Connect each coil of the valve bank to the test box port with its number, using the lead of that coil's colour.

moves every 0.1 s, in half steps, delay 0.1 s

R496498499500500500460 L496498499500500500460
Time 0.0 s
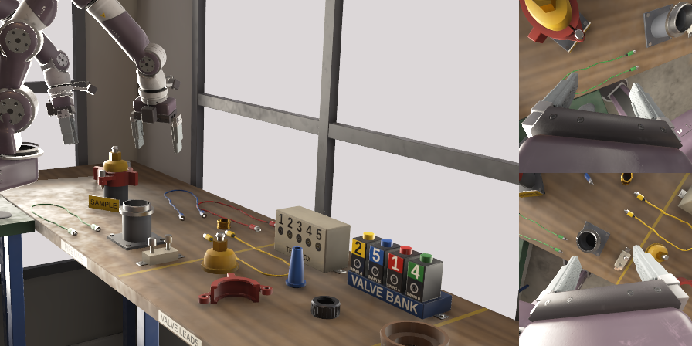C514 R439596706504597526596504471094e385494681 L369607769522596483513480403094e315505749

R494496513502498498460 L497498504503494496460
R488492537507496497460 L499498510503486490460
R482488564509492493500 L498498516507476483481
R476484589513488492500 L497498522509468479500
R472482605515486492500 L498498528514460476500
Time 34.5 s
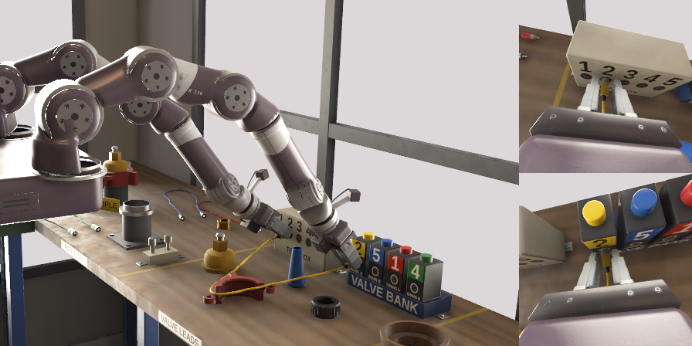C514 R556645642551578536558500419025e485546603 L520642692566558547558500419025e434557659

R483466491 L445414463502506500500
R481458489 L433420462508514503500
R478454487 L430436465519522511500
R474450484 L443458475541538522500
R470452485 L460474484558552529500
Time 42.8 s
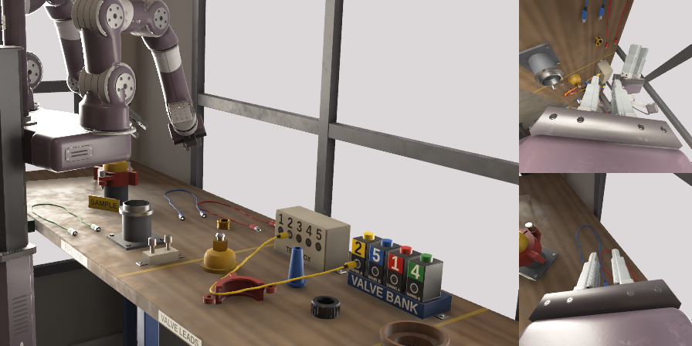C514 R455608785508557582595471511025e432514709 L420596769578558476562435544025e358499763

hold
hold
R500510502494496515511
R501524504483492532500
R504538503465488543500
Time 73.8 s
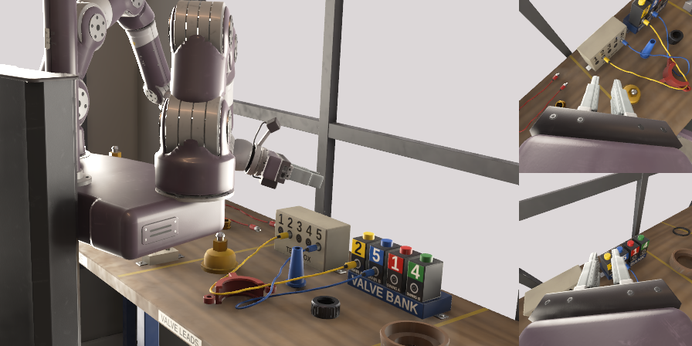C514 R535598644594534505506500400025e478524597 L481598695569572499478519404025e425501656

R466492497511578532500 L467482519477458490500
R470494496506568527500 L473484516481466491500
R476494496503556523500 L478488511487472494500
R484494498500540516500 L483490508490478497500
R492496497499524508500 L491492503494488497500
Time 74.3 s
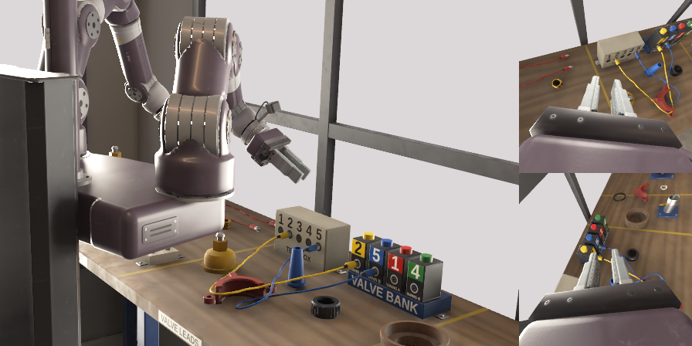C514 R527596644570556455445501416025e480528610 L473594700573568511513502401025e418499655

L496496499498496498500
hold
hold
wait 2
L503498496
R505498495 L505496497
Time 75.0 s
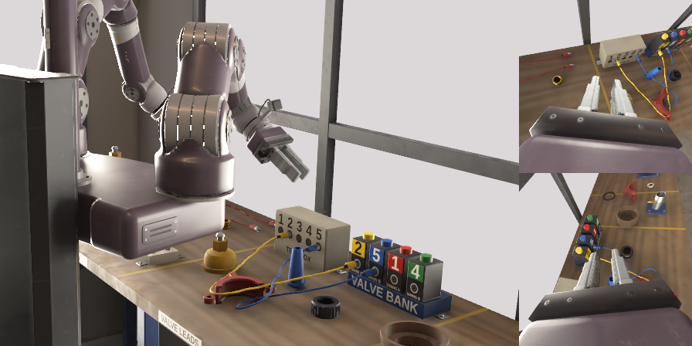C514 R526596644566557450440500420025e482530612 L472594701573567512517500401025e418498655

hold
hold
L501498496
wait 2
L501498496 B500503499
B501509498
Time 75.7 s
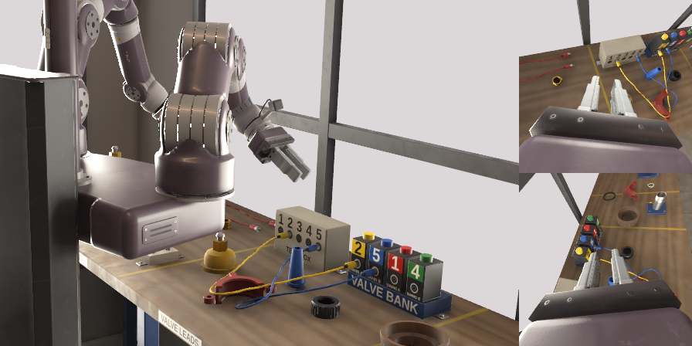C514 R527596643566557450440500420025e482530612 L473594701573567512517500401025e418498655

B501515496
B502522495
B502529493
R496498501 B503535491
B503541490
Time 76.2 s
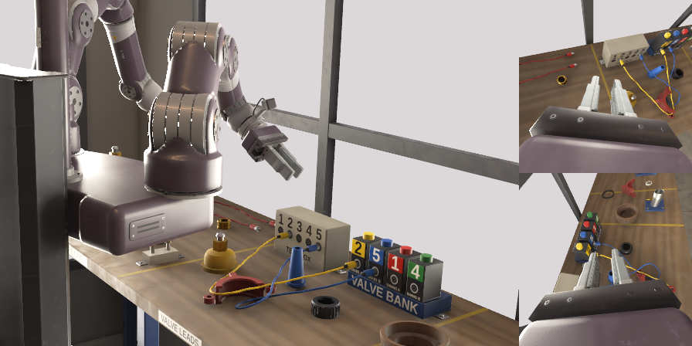C514 R522596648565557449439500421025e476530618 L469594706573567511515500401025e413498662

B504546489
B504551487
B505556486
B505559486
B505563485
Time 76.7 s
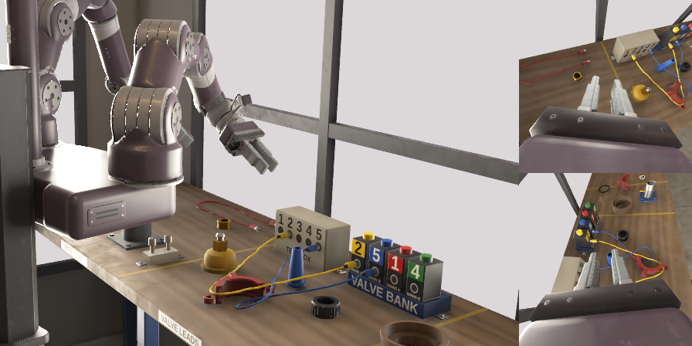C514 R507596662562557447435500424025e460530634 L457594722574567508511500401025e399498681

B505566483
B506567483
B506568483
B506569483
B506570483
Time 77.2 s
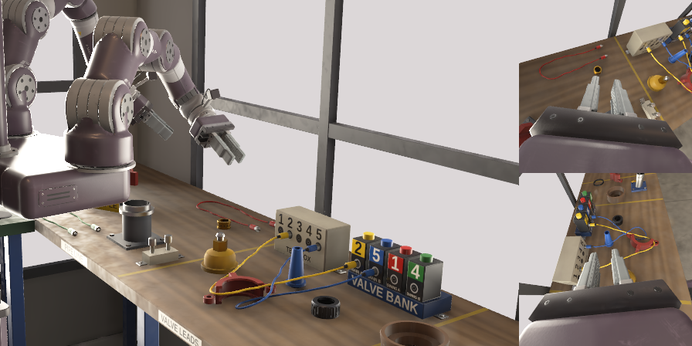C514 R488596683559557443431500428025e440530657 L441594746574567503505500400025e381498707

B506569483
B505566484
B505565484
B505563484
B505560485
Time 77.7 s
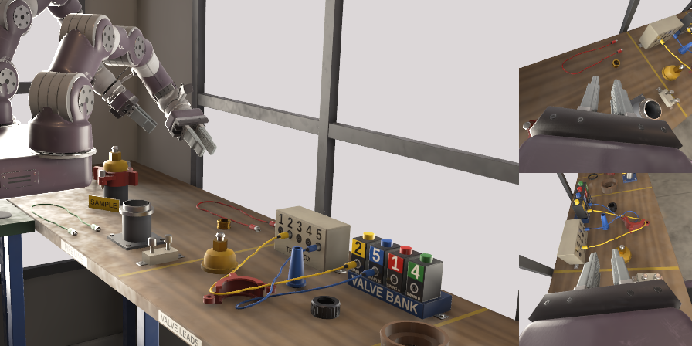C514 R469596705555557439426500433025e420530682 L427594771574567499499500400025e365498736

B505554487
B505550488
B504545489
B503540490
B502534491
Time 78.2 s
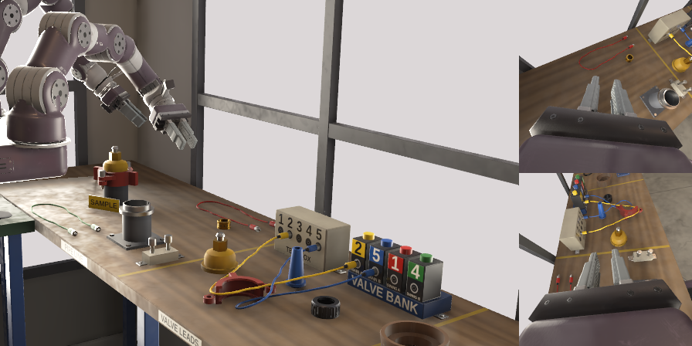C514 R456596724552557437423500436025e405530703 L417594792574567495494500400025e353498760

B502529493
B502521495
B501515496
B500509497
B502503499
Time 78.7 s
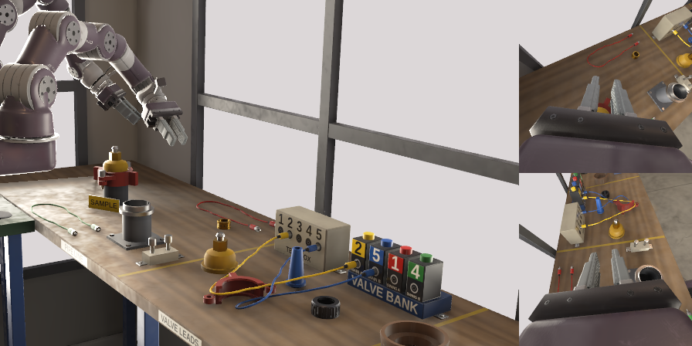C514 R450596733551557435421500438025e399530713 L412594802574567493491500400025e348498771

B511500500
B523499500
B534500500
B544500500
B552500500
